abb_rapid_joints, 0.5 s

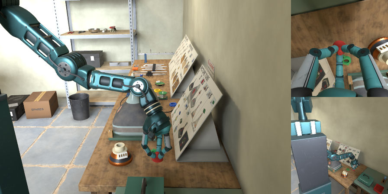R joints 85 42 42 -23 -50 -144, 99 -575 821, 0 0 -100, 37 93 0, 10, tips 0 -12 152, 12 7 152, -12 7 152. Torso joints 709. Base. Camera -634 -834 1332, 87 35 -36, 37 -93 -3
MoveAbsJ [84.9,41.9,42.3,-22.6,-49.7,-143.6], vmax, fine, tool0;
g_MoveTo 9.8;
Set_thumb [0.0,-12.1,151.9];
Set_index [12.0,6.9,151.7];
Set_middle [-11.8,6.8,151.9];
Set_torso [708.5];
Set_base [0.0,0.0,0.0];

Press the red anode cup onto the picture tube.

MoveAbsJ [84.8,42.3,41.0,-22.9,-48.8,-143.2], vmax, fine, tool0;
g_MoveTo 0.0;
Set_thumb [0.0,-4.5,148.0];
Set_index [2.4,1.7,146.6];
Set_middle [-1.6,0.8,146.1];
Set_torso [758.1];
Set_base [0.1,0.0,0.0];
